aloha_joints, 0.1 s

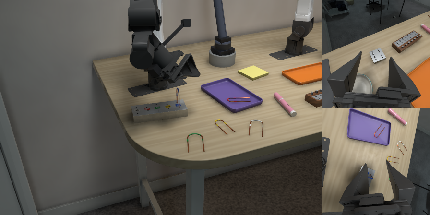R joints -30 -12 127 73 55 32, 247 -275 120, 19 55 -81, 87 30 40, 51. L joints -32 -4 154 -5 37 119, 382 312 82, 72 -50 -48, -64 -74 -20, 75. Camera 1068 -732 571, -79 34 -51, 42 91 -4
[-0.557, -0.064, 2.679, -0.096, 0.639, 2.071, 1.00, -0.531, -0.205, 2.216, 1.269, 0.966, 0.565, 0.69]

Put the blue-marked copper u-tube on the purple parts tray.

[-0.557, -0.064, 2.679, -0.096, 0.639, 2.071, 1.00, -0.655, -0.157, 2.213, 1.331, 0.983, 0.696, 0.69]
